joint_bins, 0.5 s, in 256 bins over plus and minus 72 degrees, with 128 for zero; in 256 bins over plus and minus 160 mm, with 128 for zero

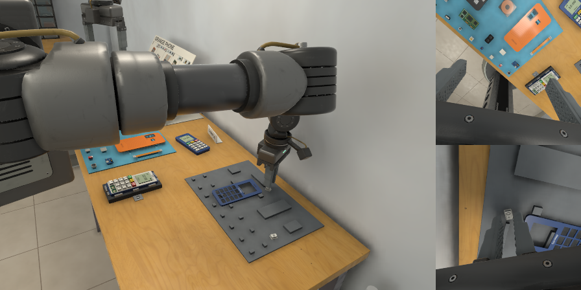R joints 89 20 -110 71 -70 6 37, 609 -217 888, 1 1 -100, -97 -26 -1, 16. L joints 142 40 -117 134 -70 34 -157, 381 264 1173, 0 0 -100, 39 -92 0, 110. Torso joints 776. Base. Camera 48 -606 1384, 58 64 -51, 76 -65 5

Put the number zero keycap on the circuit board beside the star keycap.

125 127 127 125 130 127 126 36 128 128 128 128 128 128 128 255 128 128 128 128
